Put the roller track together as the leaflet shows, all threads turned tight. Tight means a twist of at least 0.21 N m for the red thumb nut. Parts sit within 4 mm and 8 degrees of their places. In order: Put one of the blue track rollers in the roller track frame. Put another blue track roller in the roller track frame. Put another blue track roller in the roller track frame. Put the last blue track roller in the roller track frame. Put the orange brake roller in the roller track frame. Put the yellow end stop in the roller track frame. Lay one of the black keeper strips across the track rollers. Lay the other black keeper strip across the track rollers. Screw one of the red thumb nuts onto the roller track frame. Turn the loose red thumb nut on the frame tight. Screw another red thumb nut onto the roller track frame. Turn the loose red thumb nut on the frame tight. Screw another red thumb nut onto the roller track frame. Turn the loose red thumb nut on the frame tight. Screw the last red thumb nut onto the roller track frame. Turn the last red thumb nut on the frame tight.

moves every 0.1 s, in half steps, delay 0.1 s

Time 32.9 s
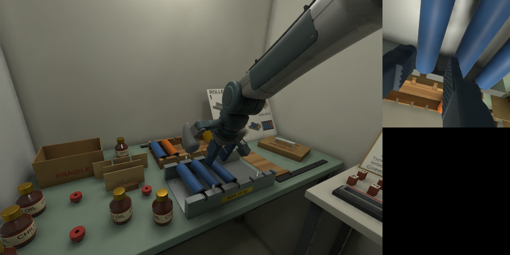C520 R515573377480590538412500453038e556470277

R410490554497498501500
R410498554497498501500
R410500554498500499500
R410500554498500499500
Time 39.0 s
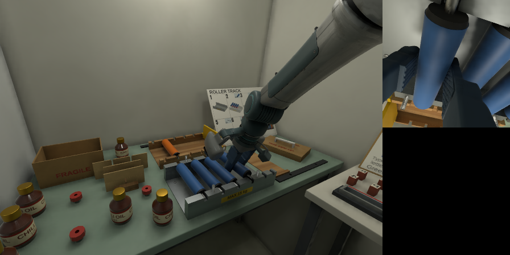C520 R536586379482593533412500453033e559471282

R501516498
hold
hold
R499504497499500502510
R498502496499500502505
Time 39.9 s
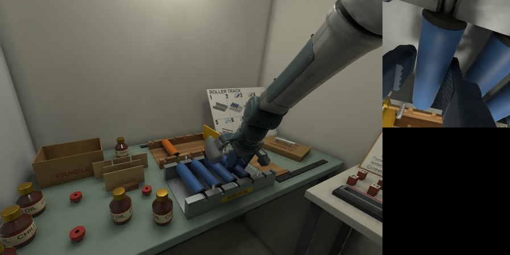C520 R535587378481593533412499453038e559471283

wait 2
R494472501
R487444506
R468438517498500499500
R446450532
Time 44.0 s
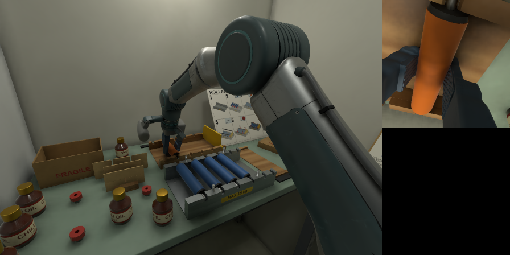C520 R476591416486596524412499452033e528497323

hold
hold
R501470498
R504442498
R514426493
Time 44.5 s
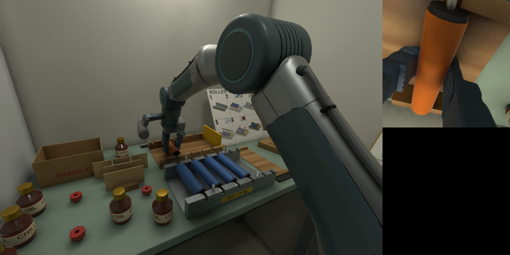C520 R476585416486596524412499452033e529496321

R526428489
R546432480
R563446472
R579464466
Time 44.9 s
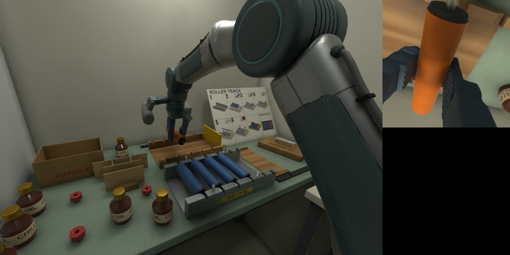C520 R485571412486596524412499452033e536488314

R589482462
R593492460
R594498458
R595500459
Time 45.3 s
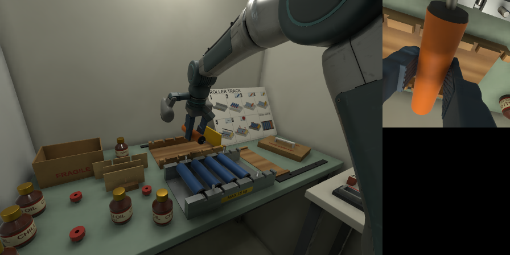C520 R505568403486596524412499452033e547479303

R594500461
R593500460
R594500458498500499500
R594502458
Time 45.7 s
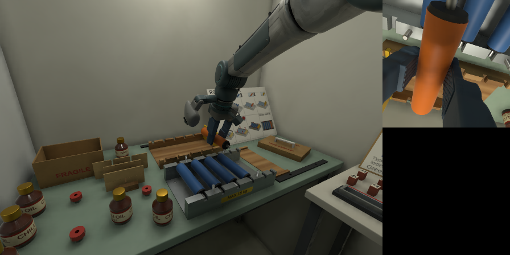C520 R526568395485596524412499452033e555474293

R593508460
R586520463
R577532466
R554546475
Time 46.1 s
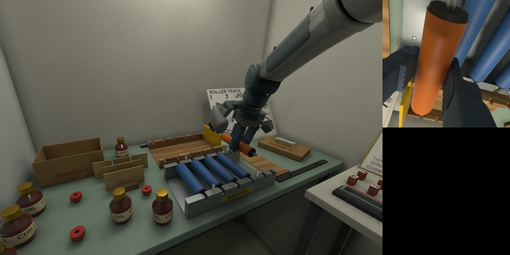C520 R544572387485596524412498452033e561472286

R530550486
R513534494498500499500
hold
hold
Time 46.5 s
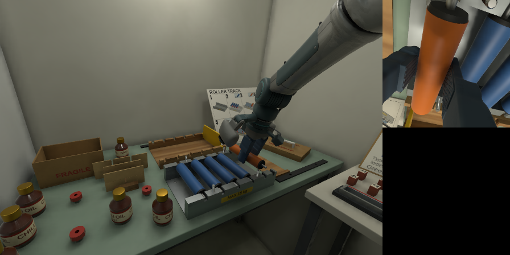C520 R548579385486596523412498452033e562472288

hold
R499510497
R498520496503502499500
R498526496
R499526497
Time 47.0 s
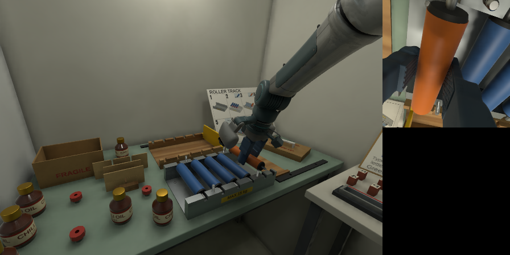C520 R548582385486596524412499453033e561472289

R501528498
R501524498
R501516498
hold
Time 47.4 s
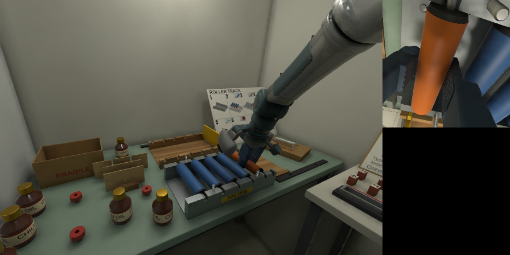C520 R548587385486596524412499453033e561473291

R499502497
hold
R499502497500500500510
R499502497499500502505
R498502496
R498502496500500500500
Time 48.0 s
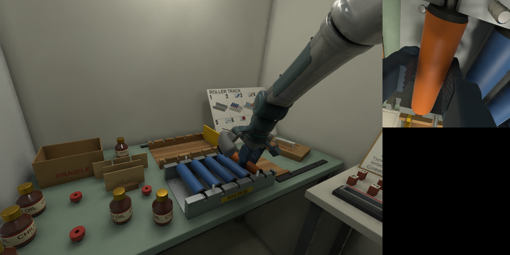C520 R548588385486596524412498453037e561473291

R498500499
hold
R501500498
hold
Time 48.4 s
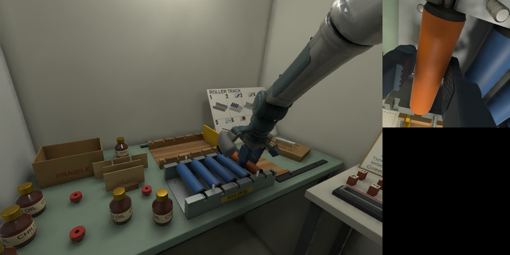C520 R548588385486596524412499453038e561473291

hold
hold
R499472502
R497440508502500501482
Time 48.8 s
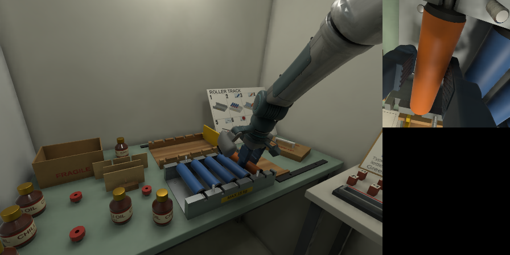C520 R548587385486596523412498453038e561473290

R491428521503500502500
R485434538503500502500
R475446560508500503500
R471458579511500505500
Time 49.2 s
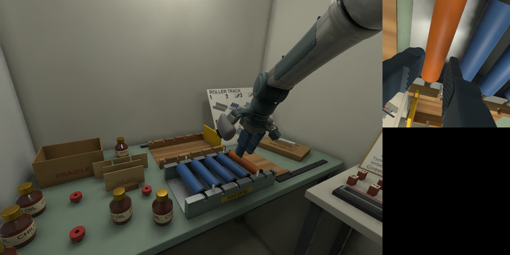C520 R545572392485595526412499453020e561473290

R466474590511500505500
R463486595513500506500
R461494597515500507500
R463498598515500507500
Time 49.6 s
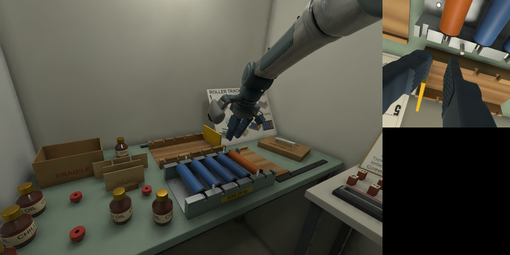C520 R538567412481592534412499453020e559478303

R464504596513500506500
R465508592513500506500
R472518573513500506500
R480526549509500504500
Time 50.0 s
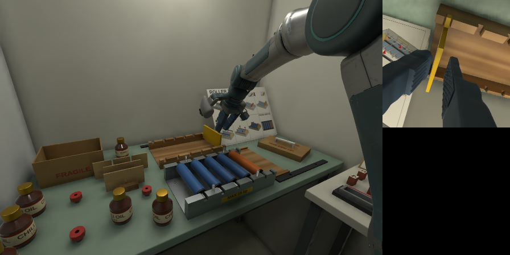C520 R530568432477588541412499453020e556486317

R491518525
hold
R501500498
hold
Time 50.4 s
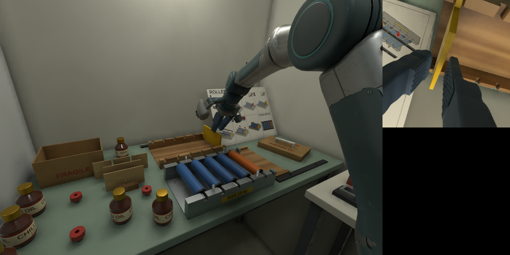C520 R528571437476587543412500453020e555488319

R499504497
R499514497
R501524498502500501500
R501532498
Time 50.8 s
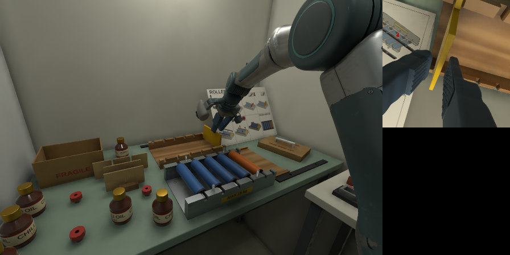C520 R528573437476587544412500453020e555488320

R501532498
R499530497
R501528498
R504518498
